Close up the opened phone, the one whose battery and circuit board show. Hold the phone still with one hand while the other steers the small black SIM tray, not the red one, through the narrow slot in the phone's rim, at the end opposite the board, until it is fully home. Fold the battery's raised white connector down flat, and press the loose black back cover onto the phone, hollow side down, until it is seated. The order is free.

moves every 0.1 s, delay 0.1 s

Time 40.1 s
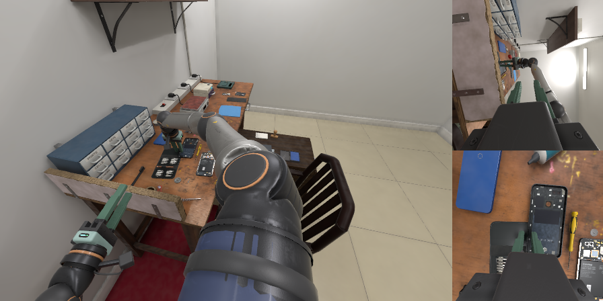C541 R437648420501595530600502491014e487570356 L430599323505500600501400500026e428598192

hold
hold
R500503500500500500486
hold
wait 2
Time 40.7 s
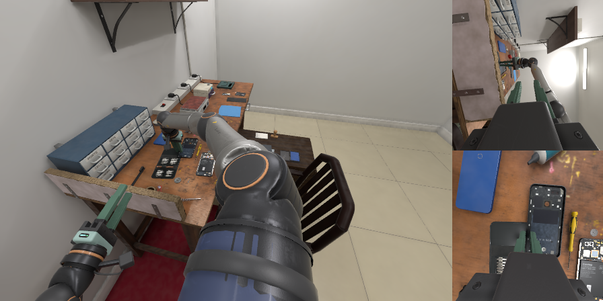C541 R437648420500595530600502491001e487570356 L430599323505500600501400500026e428598192

hold
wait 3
R501500500
R500495499
R499485496
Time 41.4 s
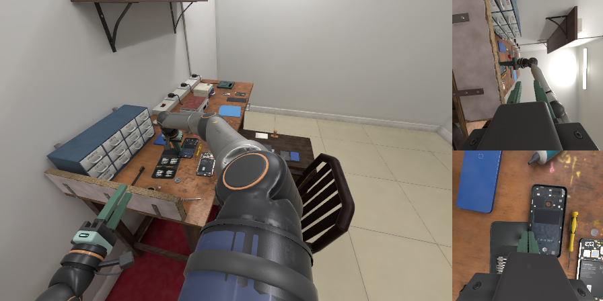C541 R437648420501595530600502491001e488570356 L430599323505500600501400500026e428598192

R497475491
R495467483
R493461476
R491457472500499500500
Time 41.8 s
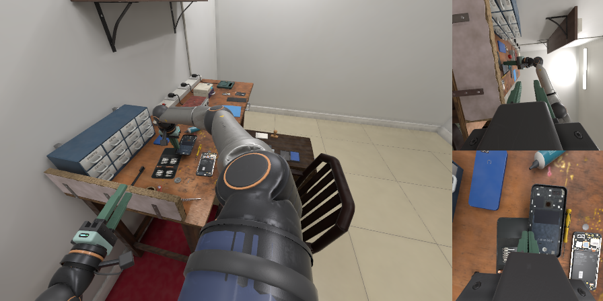C541 R436639416500595530600502491001e493565359 L430599323505500600501400500026e428598192

R490456469
R490457469
R490457468500500499500
R489460466
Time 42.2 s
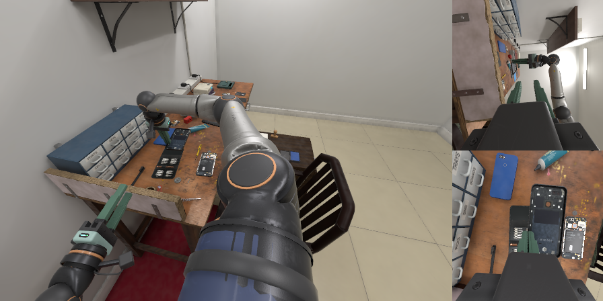C541 R431618401500595531600502492001e499558361 L430599323505500600501400500026e428598192

R488466463499499499500
R486475458499499499500
R484483453
R484490450500500499500
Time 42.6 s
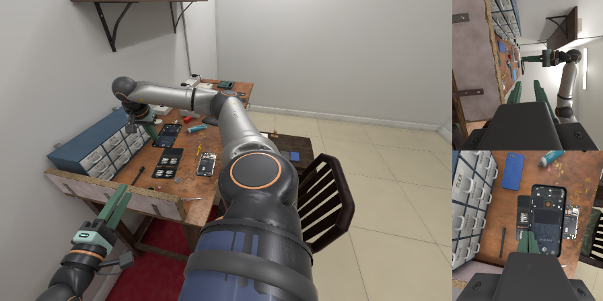C541 R426604384501595531600501493001e495556360 L430599323505500600501400500026e428598192

R483493448500499499500
R482494448
R483495448
R484496450e475495492
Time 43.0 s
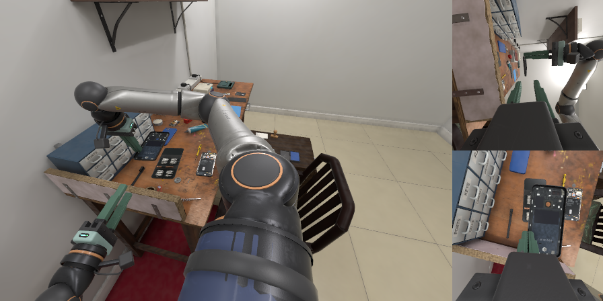C541 R418601361501595531600501494001e485557357 L430599323505500600501400500026e428598192

R487496455e477488492
R491497464500499499500e481486493
R494498473e486489495
R497499483e492492495
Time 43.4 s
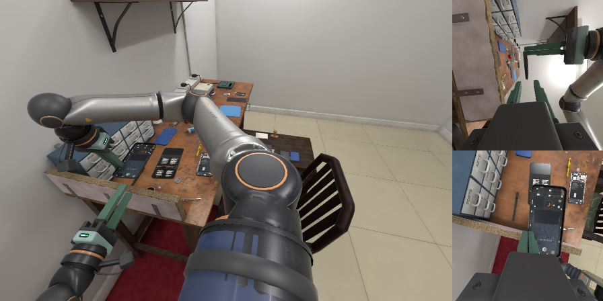C541 R414600343502595532600500495001e476552354 L430599323505500600501400500026e428598192

R499500491499500500500e498495499
Re500498500
hold
hold
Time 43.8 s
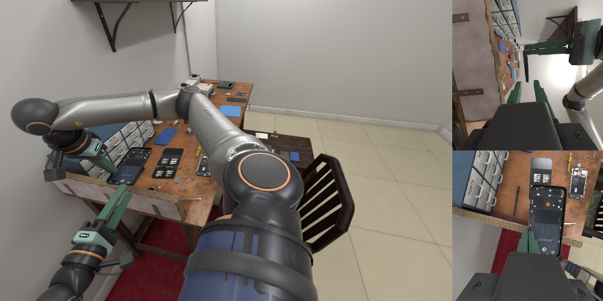C541 R413600340502595531600500495001e475551354 L430600323505500600501400500026e428598192

R500500500 L500500504
L501501508
L502501513
L501501515
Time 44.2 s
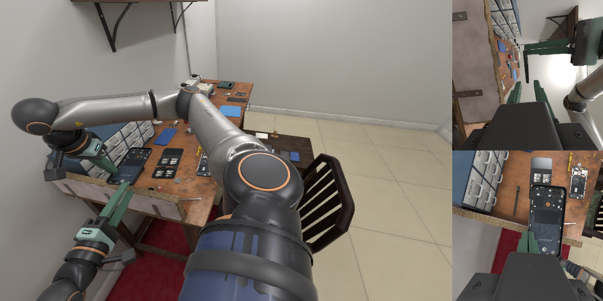C541 R413600340502595531600500495001e475551354 L430600326505500600501400500026e428596195

L501500516
L501500515
L500500512
L500500508
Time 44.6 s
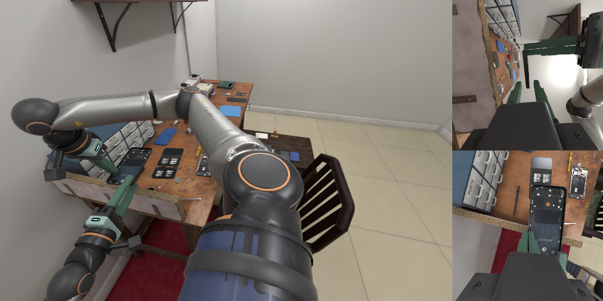C541 R413600340502595531600500495001e475551354 L431600332505500600501400500026e427593201

hold
hold
L500501500
hold
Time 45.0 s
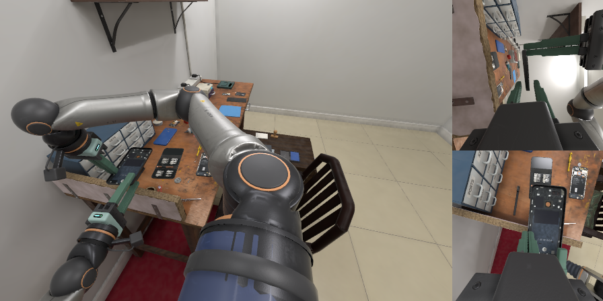C541 R413600340502595531600500495001e475551354 L431600334505500600501400500026e427592203

L500500500501500500474
hold
hold
hold
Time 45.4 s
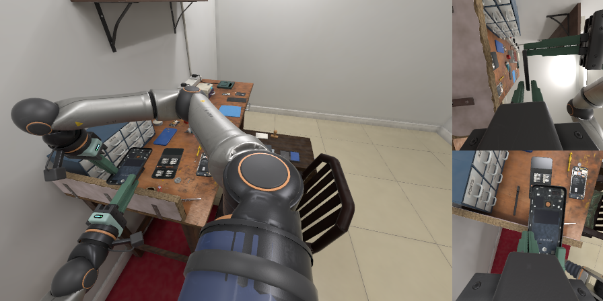C541 R413600340502595531600500495001e475551354 L431600334505499600501400499010e427591203

hold
hold
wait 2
R500500500500500500513
hold
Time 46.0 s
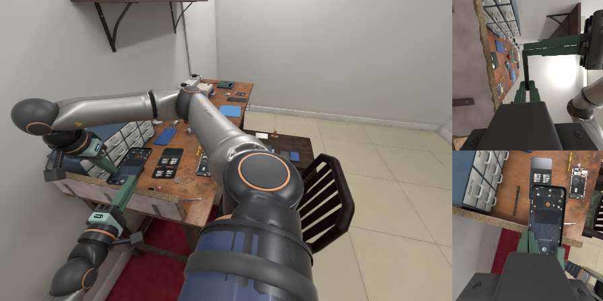C541 R413600340502595531600500495006e475551354 L431600334505500600501400500007e427591203

hold
hold
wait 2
R500490500500500500540e501492500
R500479500500500500540e500482499
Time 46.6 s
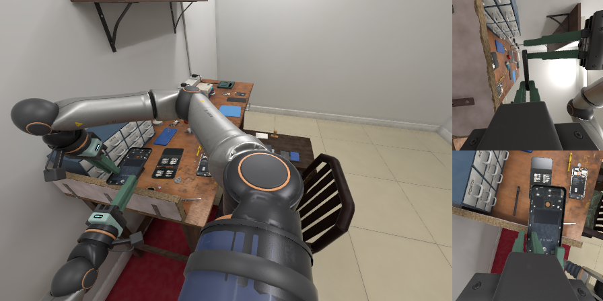C541 R413600340502595531600500495014e475551354 L431600334505500600501400500007e427591203

R500473499500500500540e499479498
R501474499500500500540e500481498 L500499500500500499500
R501481501499500500540e502486499 L500498500499500491500
R502490502498500500538e505491501 L500495500498500482500
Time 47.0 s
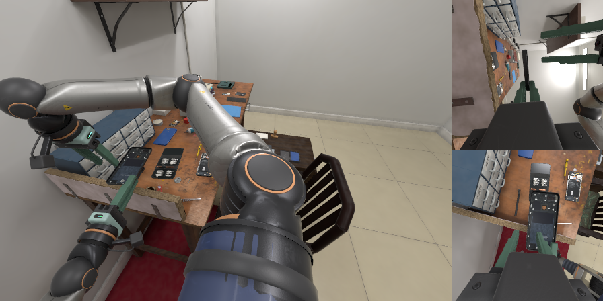C541 R413589340501595531600500495042e475543353 L431600334505500600500400500007e427591203

R504496504496500499500e508495503 L498492500498500470500
R507499505494500499500e510496504 L496489500498500459500
R508500506493500499500 L493488501498501452500e488480502
R508500507492500499500 L492488501497501449500e483469503
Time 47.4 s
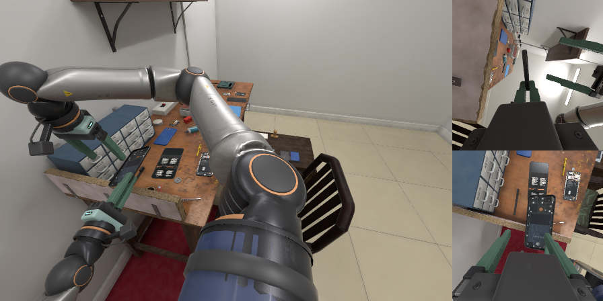C541 R415586341502597525600499495078e478540354 L430597334505500600458409502007e427591203

R508500507492501500500 L490491501497500450500e485468504
R508500506493501500500 L488493501497500452500
R507499506494500499500 L488495501497501453500
R507499506494500499500 L488498500497501453500
